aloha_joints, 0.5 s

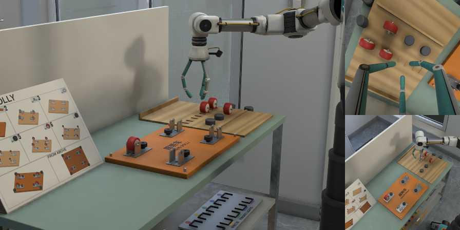R joints 53 61 -55 91 73 -91 -51, 567 -471 103, 0 1 -100, 26 97 1, 46, tips 0 -29 199, 25 15 200, -25 15 200. Torso joints 470. Base. Camera 143 1662 636, 23 -93 -27, -97 -24 0
[0.930, 1.065, -0.968, 1.584, 1.279, -1.591, -0.886, 0.26, 0.000, -0.029, 0.199, 0.025, 0.015, 0.200, -0.025, 0.015, 0.200, 0.470, 0.000, 0.000, 0.000]

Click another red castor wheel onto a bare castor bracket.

[0.894, 1.125, -0.966, 1.461, 1.300, -1.513, -1.053, 0.26, 0.000, -0.029, 0.200, 0.025, 0.015, 0.200, -0.026, 0.015, 0.200, 0.470, 0.000, 0.000, 0.000]
